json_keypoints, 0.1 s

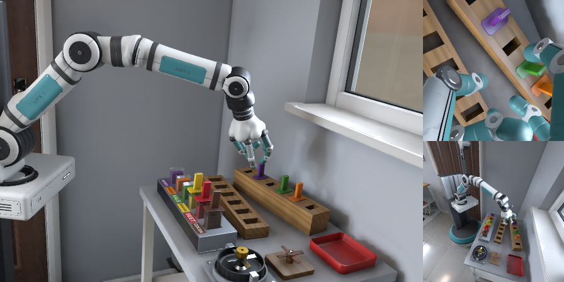R 762 92 167, 28 26 -92, 59 -81 -4, 38, tips 0 -24 147, 62 -20 147, 16 23 147, -17 23 146, 20 7 93. Base. Camera 690 -1032 559, -5 95 -30, 99 7 8
{"arm": {"points": [728.1, 60.8, 278.1, 745.1, 114.9, 168.4, 779.1, 68.3, 165.9], "thumb": [0.0, -24.4, 146.6], "index": [61.7, -20.0, 146.8], "middle": [16.4, 22.6, 146.5], "ring": [-16.8, 22.7, 146.3], "little": [19.9, 6.5, 93.2]}, "base": [0.0, 0.0, 0.000]}

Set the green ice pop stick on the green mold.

{"arm": {"points": [770.1, 61.4, 260.1, 800.1, 124.2, 158.2, 835.1, 78.0, 156.5], "thumb": [0.0, -24.8, 146.7], "index": [62.1, -20.0, 146.8], "middle": [16.4, 22.7, 146.5], "ring": [-16.9, 22.8, 146.3], "little": [20.2, 6.4, 94.0]}, "base": [-0.1, 0.1, 0.000]}
